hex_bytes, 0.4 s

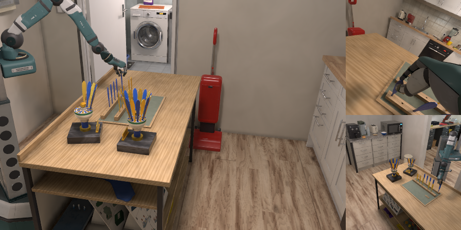R -310 732 2035, 5 95 31, 99 -2 -11, 5, tips 15 33 124, 16 61 125, 6 44 75. Base. Camera 882, 1 45 90, 100 -3 0

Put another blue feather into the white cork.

800800800800800800FFF7FF8467FE8017BC7FF800800800800800800
